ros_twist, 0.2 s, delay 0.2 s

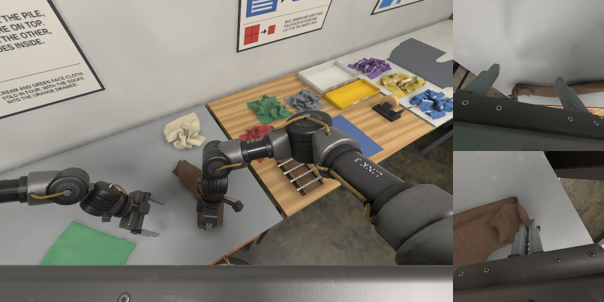R 306 61 872, -30 12 -95, -95 2 30, 4. L 322 241 878, 0 -50 -86, 100 0 0, 100. Base. Head 0 54. Camera 123 0 1561, 58 0 -81, 0 -100 0

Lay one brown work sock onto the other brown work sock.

right_twist: {linear: {x: 0.055, y: 0.000, z: -0.013}, angular: {x: -0.04, y: 0.47, z: 0.00}}
right_gripper: {position: 0.006}
left_twist: {linear: {x: 0.000, y: 0.000, z: 0.000}, angular: {x: 0.00, y: 0.00, z: 0.00}}
left_gripper: {position: 0.100}
cmd_vel: {linear: {x: 0.000, y: 0.000}, angular: {z: 0.00}}
head: {pan: 0.00, tilt: 0.00}
